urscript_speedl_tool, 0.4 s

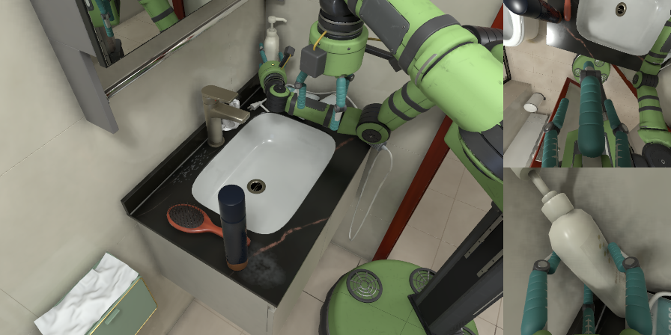R 44 655 1067, -10 0 100, 100 0 10, 73. L 123 405 490, 1 100 0, -20 0 98, 73. Camera 791, -1 75 66, 100 1 0

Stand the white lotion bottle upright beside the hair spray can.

speedl(in_tool([0.000, 0.001, -0.001, 0.00, 0.00, 0.00]), a=5) # right
rq_move(74) # right
speedl(in_tool([0.000, 0.000, 0.000, 0.00, 0.00, 0.00]), a=5) # left
rq_move(73) # left
